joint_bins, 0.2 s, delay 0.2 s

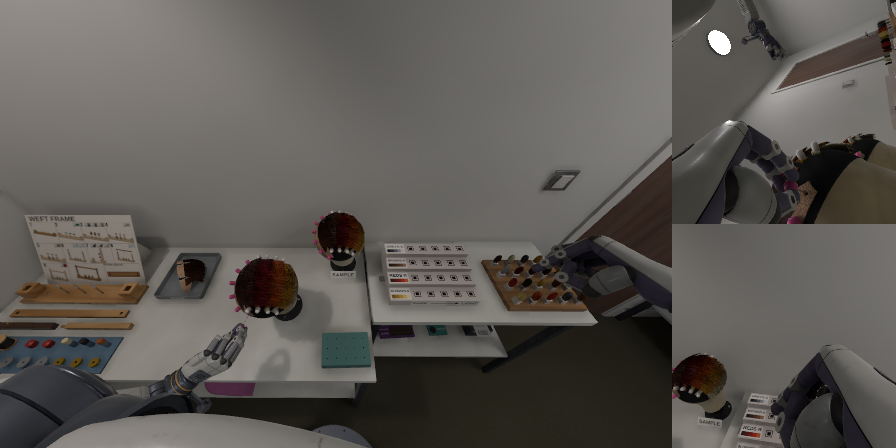R joints 76 102 -80 131 105 -23 24, 439 -284 521, 18 62 -76, 96 5 27, 0, tips 21 44 81, 18 48 125, 6 44 75, -10 40 66, -22 39 59. L joints -24 61 -47 85 -146 -84 118, 299 329 227, 99 -12 1, 11 83 -54, 4, tips 15 -36 124, 23 -56 125, 6 -54 125, -10 -43 56, -22 -42 51. Torso joints 891. Base. Head 13 44. Camera 130 19 856, 70 17 -70, 23 -97 0

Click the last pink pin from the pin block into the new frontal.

128 128 128 128 128 128 128 0 128 128 128 128 128 128 128 128 128 128 128 128 128 128 128 129 128 128 128 128 129 128 0 128 128 128 128 128 128 128 128 128 128 128 128 128 128 128 128 128 128 128 128 128
